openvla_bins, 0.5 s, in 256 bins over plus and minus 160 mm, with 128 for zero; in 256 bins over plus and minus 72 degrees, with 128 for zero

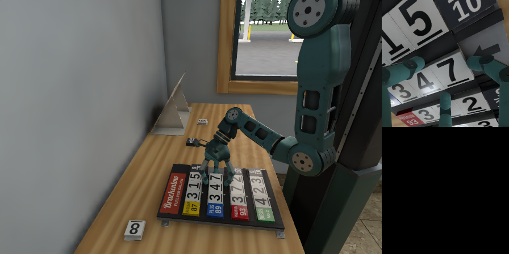R 97 195 780, 0 93 35, 92 -14 37, 69, tips 0 -42 153, 37 21 152, -37 21 153. Base. Camera 573, -1 -89 -47

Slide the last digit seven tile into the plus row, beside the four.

125 113 130 129 131 129 141 128 121 128 136 132 128 122 132 128 128 128 128
